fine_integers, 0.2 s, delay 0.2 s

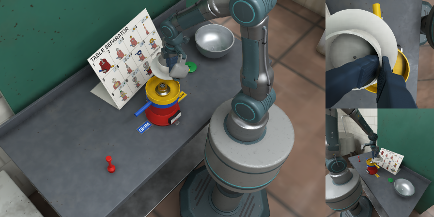R 408 -64 267, 1 -2 -100, -80 60 -2, 3. Base. Camera -68 836 1442, 29 -49 -82, -87 -50 0
40766,-6381,26744,-14069,28079,-293,325,0,0,0

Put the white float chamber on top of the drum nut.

38657,1371,25269,-14067,28041,-125,0,6,11,0
